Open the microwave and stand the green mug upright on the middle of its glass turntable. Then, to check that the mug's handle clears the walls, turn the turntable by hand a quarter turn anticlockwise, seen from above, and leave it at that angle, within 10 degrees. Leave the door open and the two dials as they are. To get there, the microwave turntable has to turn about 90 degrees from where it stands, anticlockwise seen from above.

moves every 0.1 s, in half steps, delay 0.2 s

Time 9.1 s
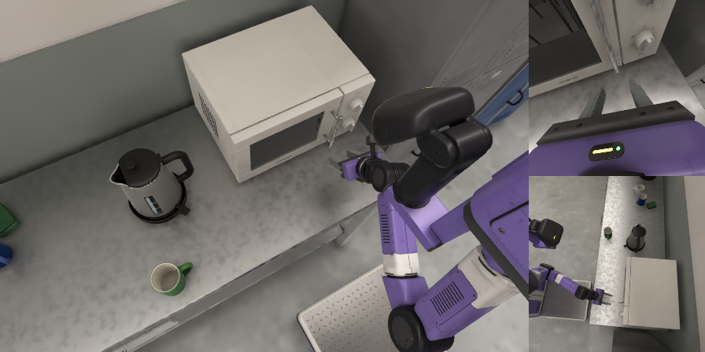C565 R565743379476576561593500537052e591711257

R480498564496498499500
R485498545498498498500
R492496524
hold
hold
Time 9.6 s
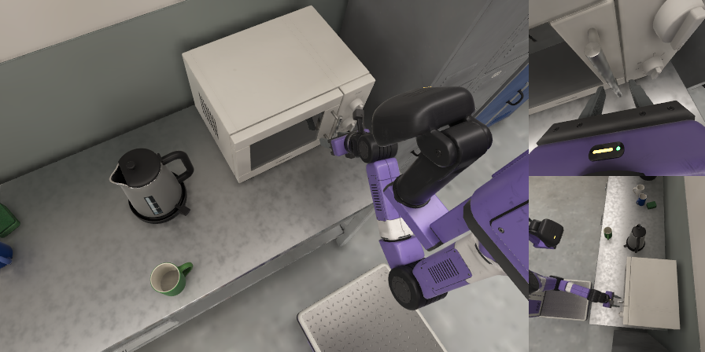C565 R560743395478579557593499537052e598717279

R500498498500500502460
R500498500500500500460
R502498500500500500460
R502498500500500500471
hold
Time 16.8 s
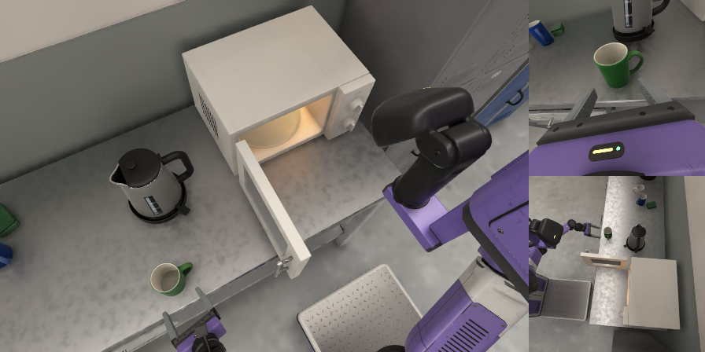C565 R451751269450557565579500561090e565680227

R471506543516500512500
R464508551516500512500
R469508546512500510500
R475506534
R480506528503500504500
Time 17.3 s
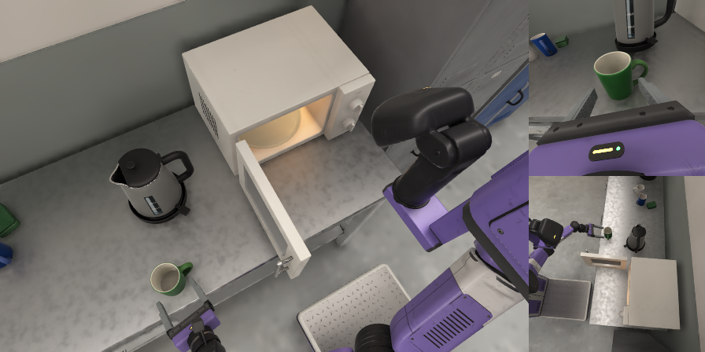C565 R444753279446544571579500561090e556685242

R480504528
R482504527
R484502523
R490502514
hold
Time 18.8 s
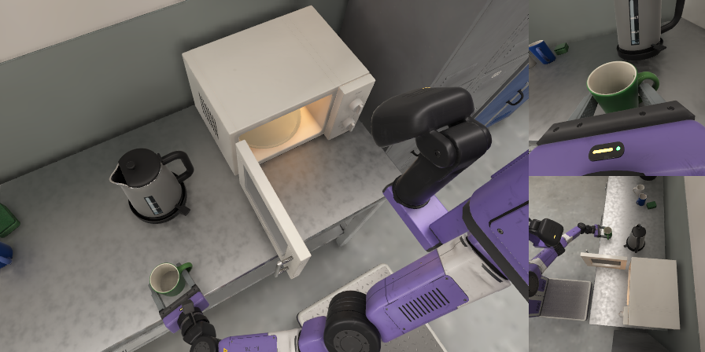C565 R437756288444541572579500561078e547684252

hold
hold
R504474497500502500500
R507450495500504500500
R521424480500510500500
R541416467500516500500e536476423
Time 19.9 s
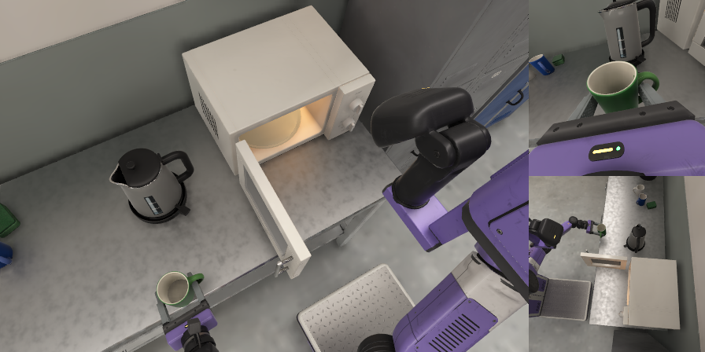C565 R450738278455542579587500549078e561680230

R611486470500508500500
R612488476
R611490482
R611490486e606506481
R612490490e605502485
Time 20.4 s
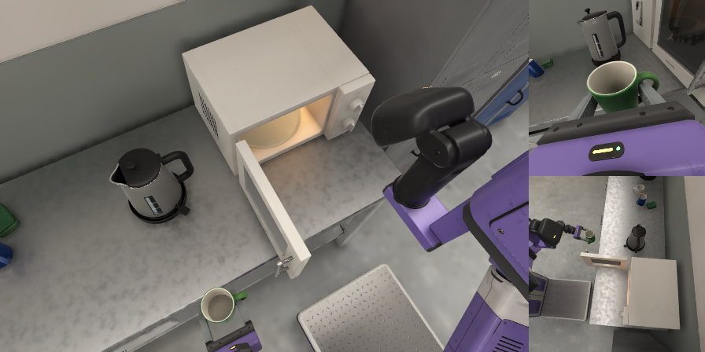C565 R482734268461542582590501543078e594684217

R613492496e607502495
R614492504e608502505
R613492510e609498510
R612494516502500500500e606494517
R610494527e603490522
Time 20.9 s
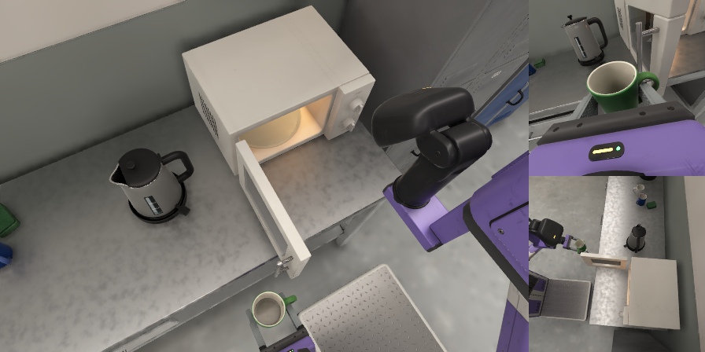C565 R509733267461542582590501543078e619685216

R605492537
R599494549
R590494564e580484529
R574496581
R558496592
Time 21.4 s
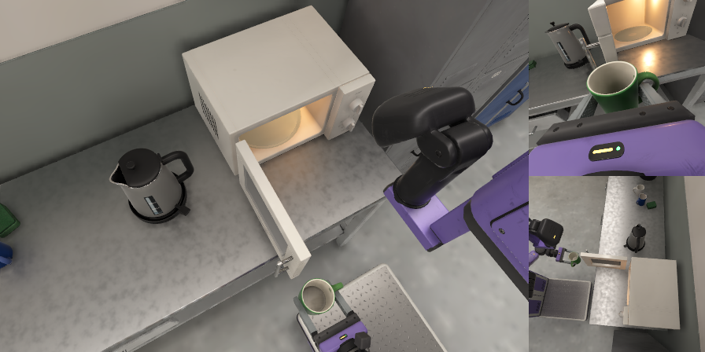C565 R540732277460541582590501544078e652681225

R539494601
R521494606e506506511
R506496609
R495496608
R487496607
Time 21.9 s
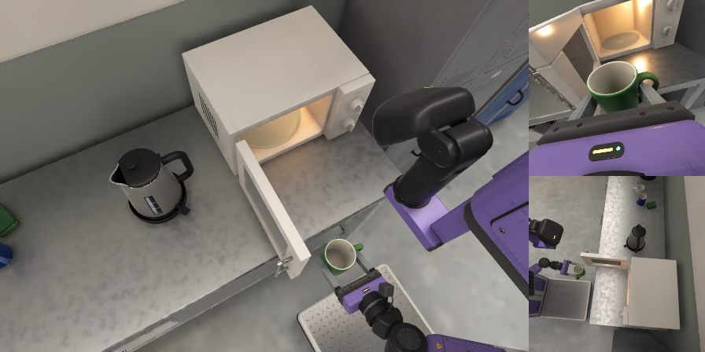C565 R551731304461541582590500543078e658683231

R479496607
R473496606500498500500
R469498604
R464498603500498500500
R462498602
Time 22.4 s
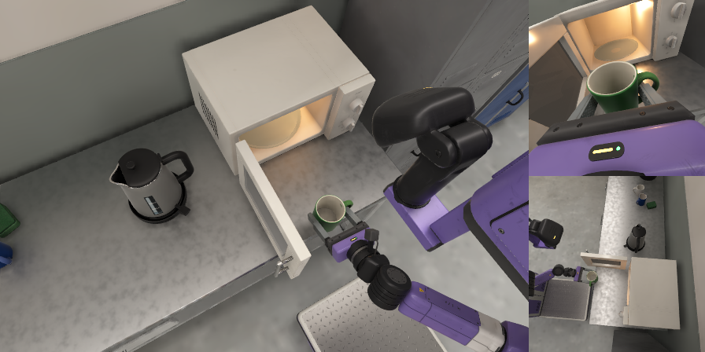C565 R545731334460541582590500544078e647697241

R460496600500498498500
R457496598500496498500
R457498594
R460498588500498500500
R469496568
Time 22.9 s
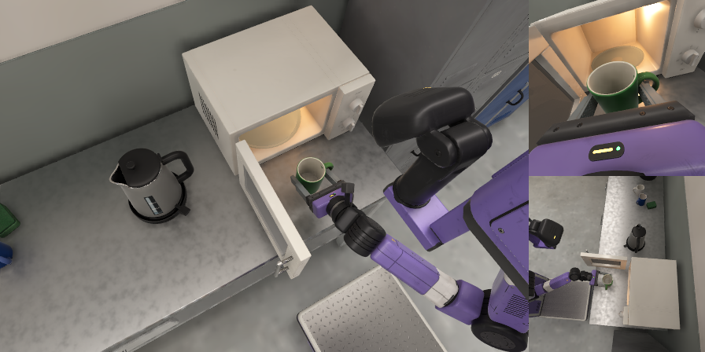C565 R534731362458541581589500546078e631712262

R479496546500498500500
R489498522
hold
hold
hold
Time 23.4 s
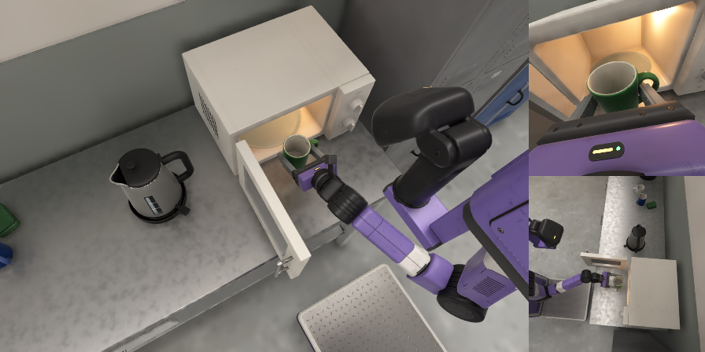C565 R527731376457542580588500547078e624716271

hold
hold
hold
R502498498
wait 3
R495500517
R486504539500498500500
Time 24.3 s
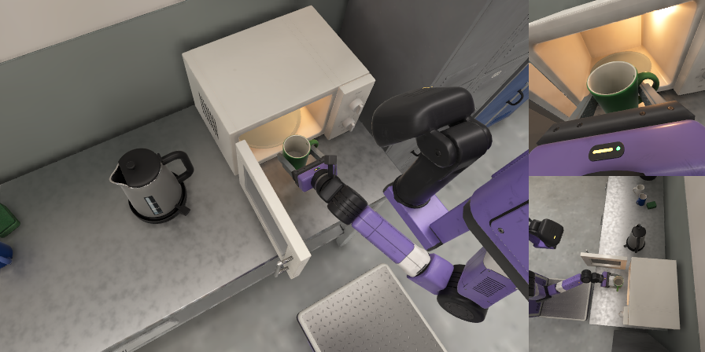C565 R527731375457542580588500547078e624716270

R479508558500496500500
R473510567500496500500
R470510574500496502500
R468510576500496500500
R466510575
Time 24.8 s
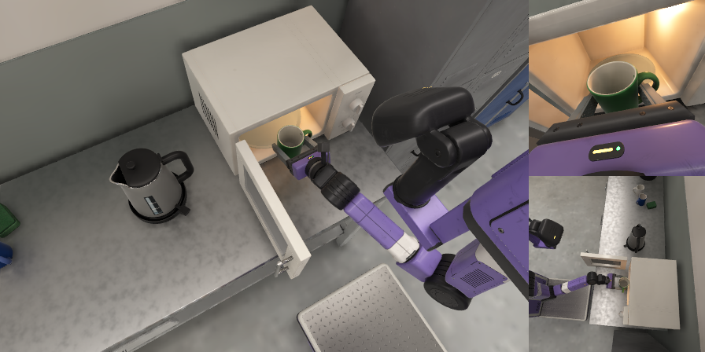C565 R521734389455541579587500549078e615718282

R465510573500498500500
R465510573
R463510573500498500500
R463510571
R464512567500498500500
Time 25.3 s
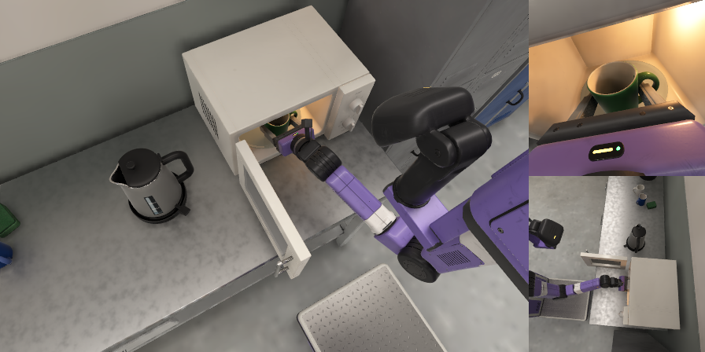C565 R513738408454541578586500551078e605718295

R470512554
R480510538
R488510524
R492510513
R497506505
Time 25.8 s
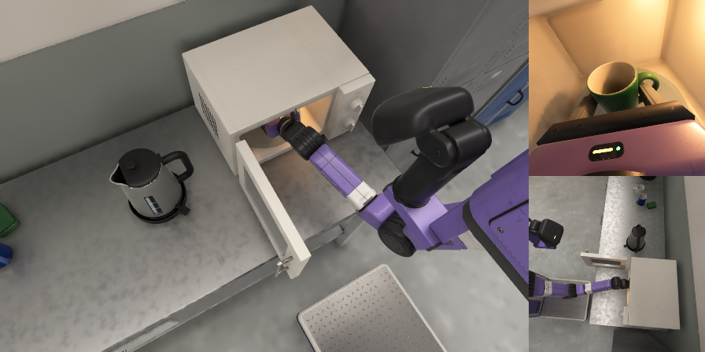C565 R504742424453541578585500552078e594715309

hold
R502504500
hold
R502506500500500498510
hold
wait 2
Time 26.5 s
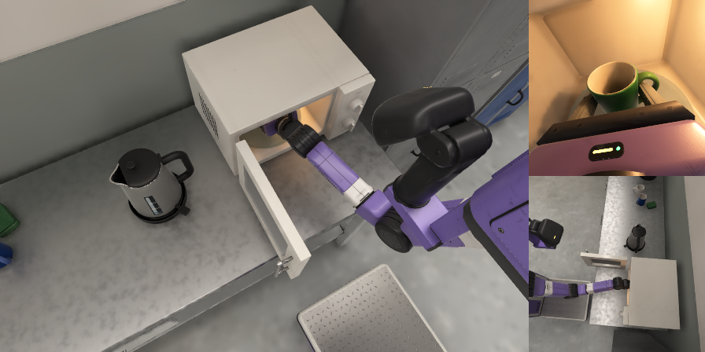C565 R502743426452541578585500552079e593714310

R503496495
R510492486
R516490475
R519492468
R521494466
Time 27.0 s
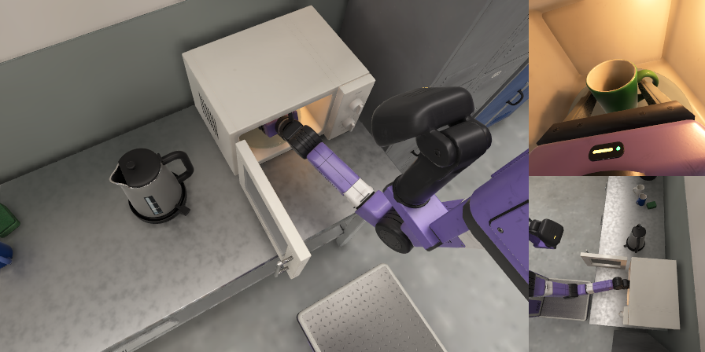C565 R503743425453541578585500552088e593714309

R522496464
R524494460
R532494446
R539494431498500500500
R536496423496498499500
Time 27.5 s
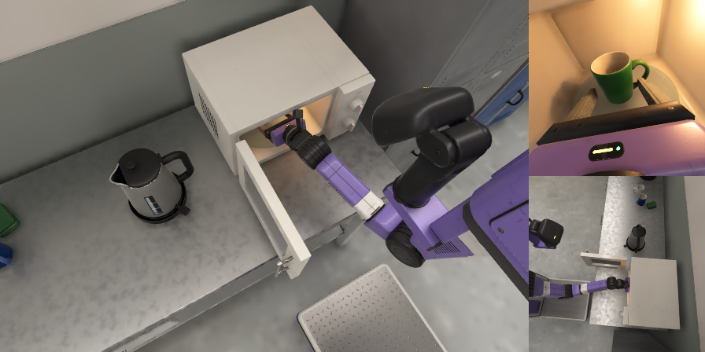C565 R510742414453541578585500552088e602718298

R522502425493496495460
R491510443484490490460
R460516466477486485460
R439518486475484484460
R433520497477486484460
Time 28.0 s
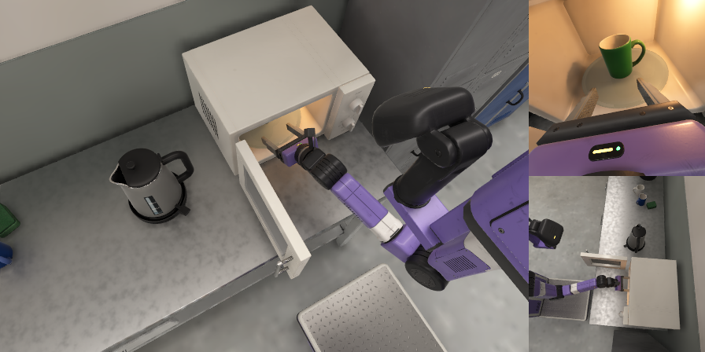C565 R514743396451551571583500556063e607718291

R439522510482488487460
R450524518488492490460
R470524517495496495477
R489520508
R498510502
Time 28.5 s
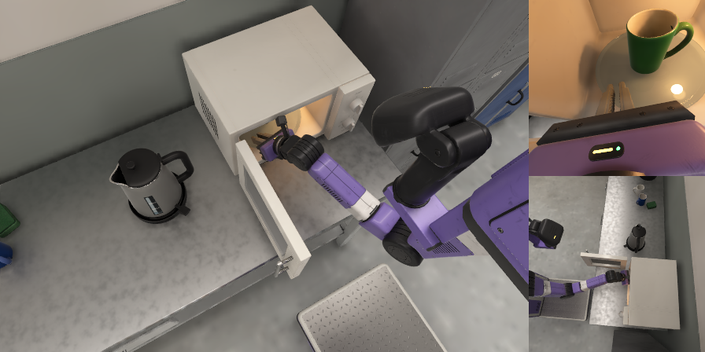C565 R498750398452567557576500565000e595716305

R502506502
hold
hold
R522506498498506498500
R540504495498510498500
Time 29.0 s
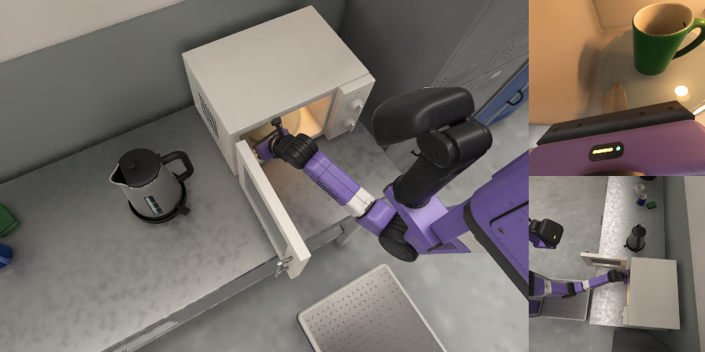C565 R497752398452567556576500565000e594715305

R557504499500514498500
R563504504500516500500
R569504513500518500500
R568506521500518498500
R564506530498518498500
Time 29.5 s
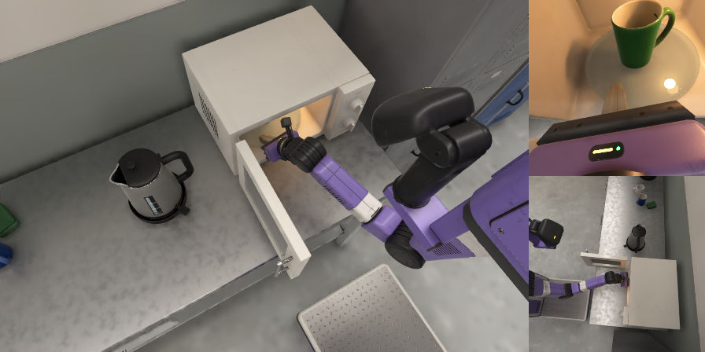C565 R508752398458567561582501557000e600717299

R559506537498518500500
R554506544500518500500
R549506549500518498500
R541506554500518498500
R533506555500516500500
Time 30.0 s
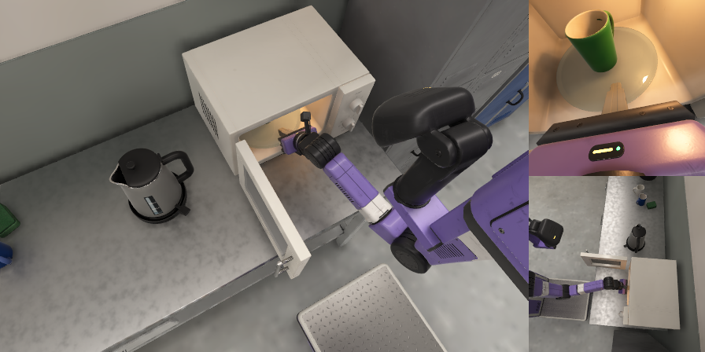C565 R524752407468567567590500543000e601717300

R522506547500512500500
R514506534498510500500
R509506517
R505506505
hold
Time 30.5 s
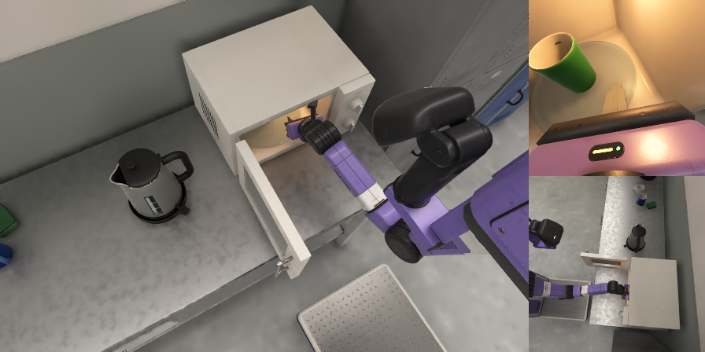C565 R530752419476567570595500532000e598716305

hold
R506490487
R510476472
R512468449500498500500
R517474428500496500500
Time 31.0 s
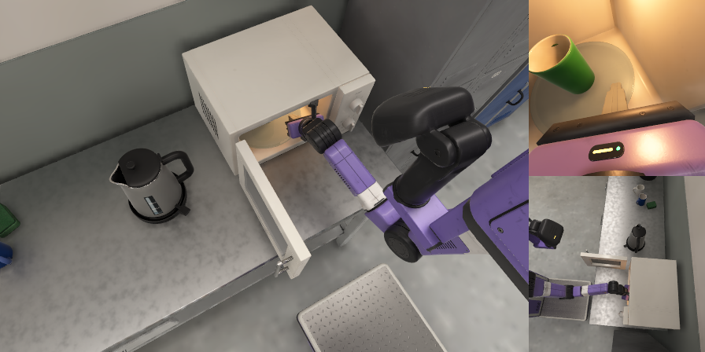C565 R531749417476568570595501532000e599717303

R519482416500494500500
R520488414
R522494411500496500500
R520496414502494500540
R518498414500494500540
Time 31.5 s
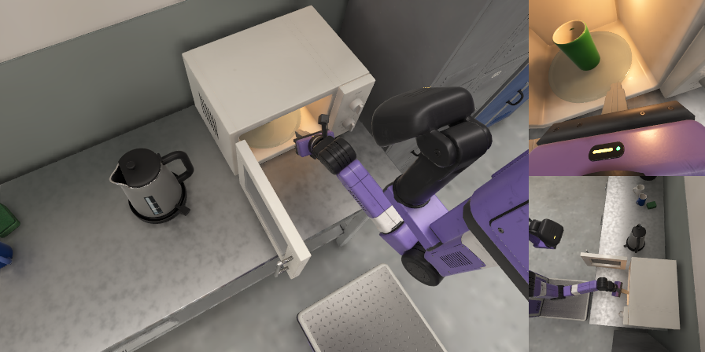C565 R536745395473568568593500536000e611718287

R519500420500496500540
R516500437500496500540e542490461
R509500456500498500540e533492476
R505500479500500500540
R503500493500500500537
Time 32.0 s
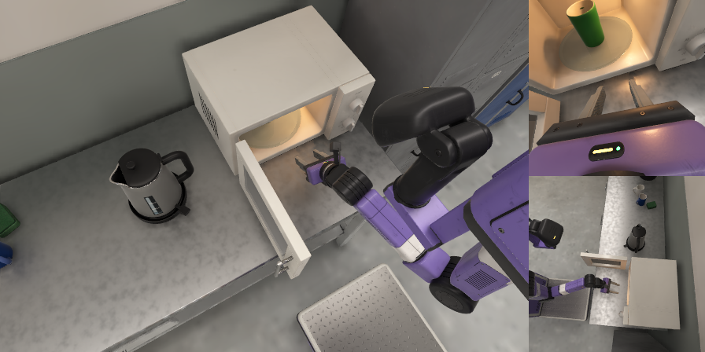C565 R540745376470567568592500540073e623716274

hold
R500498500
hold
hold
hold
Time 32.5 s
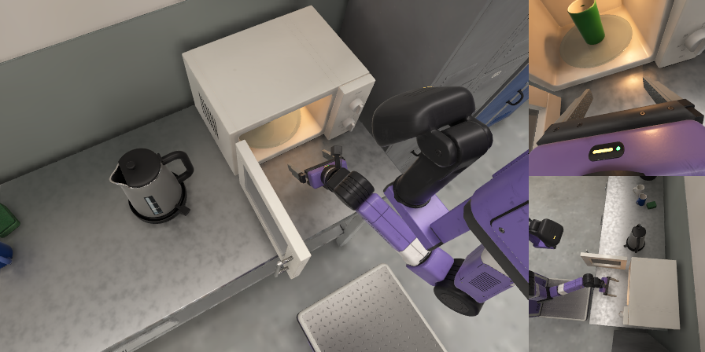C565 R540746375470567568592500540110e623716274

hold
hold
hold
hold
hold
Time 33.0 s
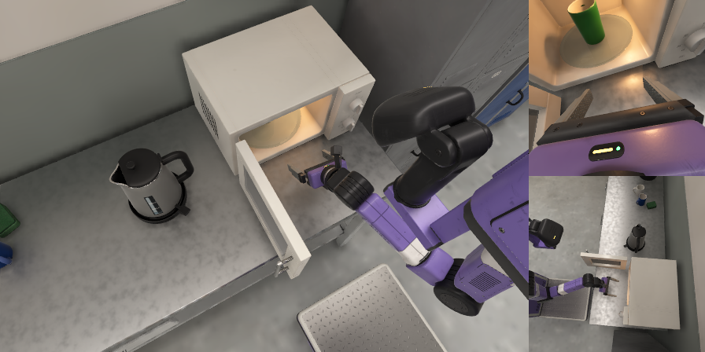C565 R540746375470568568592500540110e623716274

done
